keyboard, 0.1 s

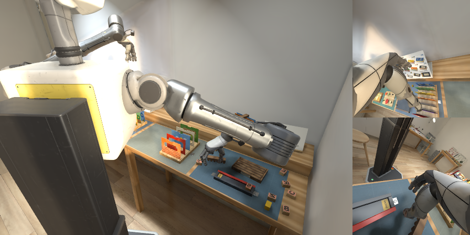R 170 637 720, -3 100 -2, -100 -3 -7, 57, tips 13 14 134, 26 87 135, 7 88 135, -11 44 71. L -294 178 1164, 0 100 0, -11 0 -99, 104, tips 9 10 133, 25 -112 135, 6 -113 135, -11 -113 131. Base. Camera 701, -2 45 89, 100 3 0

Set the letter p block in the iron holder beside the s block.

R> a15 r1 w14 e5
